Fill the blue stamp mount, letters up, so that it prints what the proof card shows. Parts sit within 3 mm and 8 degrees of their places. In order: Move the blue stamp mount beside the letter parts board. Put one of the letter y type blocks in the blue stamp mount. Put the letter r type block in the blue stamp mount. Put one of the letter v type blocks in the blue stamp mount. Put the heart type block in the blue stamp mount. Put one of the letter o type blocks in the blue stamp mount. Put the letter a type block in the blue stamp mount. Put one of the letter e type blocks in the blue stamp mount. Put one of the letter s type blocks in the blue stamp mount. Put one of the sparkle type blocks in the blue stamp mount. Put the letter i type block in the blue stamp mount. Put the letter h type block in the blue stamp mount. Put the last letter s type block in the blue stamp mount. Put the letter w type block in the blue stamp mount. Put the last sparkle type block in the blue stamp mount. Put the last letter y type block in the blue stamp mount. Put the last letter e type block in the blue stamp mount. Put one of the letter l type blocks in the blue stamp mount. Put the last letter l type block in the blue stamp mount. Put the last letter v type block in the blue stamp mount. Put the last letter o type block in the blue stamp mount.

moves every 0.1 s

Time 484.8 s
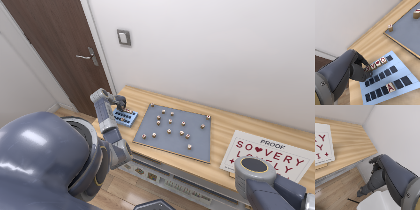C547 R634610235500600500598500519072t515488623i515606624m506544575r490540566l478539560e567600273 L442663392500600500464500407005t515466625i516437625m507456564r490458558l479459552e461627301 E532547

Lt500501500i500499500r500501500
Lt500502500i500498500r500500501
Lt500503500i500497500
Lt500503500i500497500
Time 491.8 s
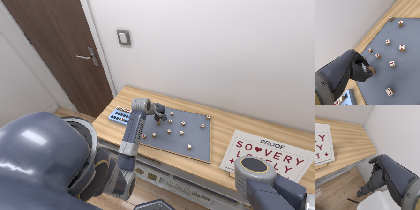C547 R634610235500600500598500519072t515488623i515606624m506544575r490540566l478539560e567600273 L500653366500600500443500418005t514467625i515439626m506455564r490458558l479459552e467634278 E532547

L448499525500491500500
L448499525500491501500
L448499525500491501500
L449499525501492500500
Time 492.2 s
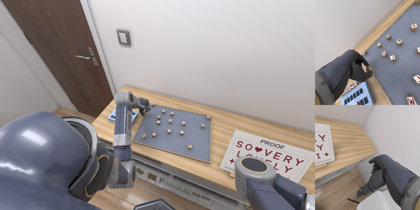C547 R634610235500600500598500519072t515488623i515606624m506544575r490540566l478539560e567600273 L477653377500600499455500411005t514467625i515439626m506455564r490458558l479459552e467633285 E532547

L453499523501492500500
L459500520500493501500
L471504513500495501500
L482507507501497500500
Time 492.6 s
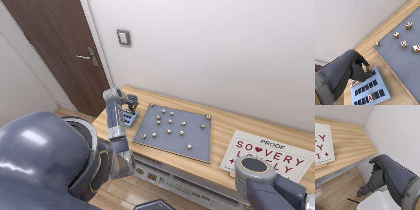C547 R634610235500600500598500519072t515488623i515606624m506544575r490540566l478539560e567600273 L462654385500600499463500407005t514467625i515439626m506455564r490458558l479459552e466630292 E532547

L492505502
hold
hold
hold
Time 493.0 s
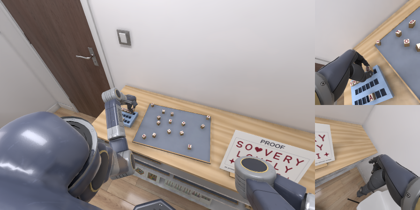C547 R634610235500600500598500519072t515488623i515606624m506544575r490540566l478539560e567600273 L461655386500600500463500407005t514467625i515439626m506455564r490458558l479459552e465630293 E532547

hold
hold
hold
L501500499
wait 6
L500502498500499500500
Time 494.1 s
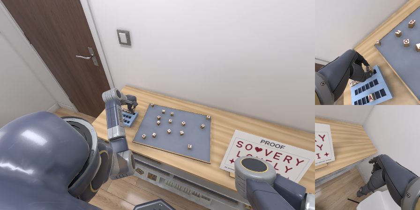C547 R634610235500600500598500519072t515488623i515606624m506544575r490540566l478539560e567600273 L461655386500600500463500407005t514467625i515439626m506455564r490458558l479459552e465630292 E532547

L499506498500498500500
L499508498500498500500
L500509498500498500500
L500508498
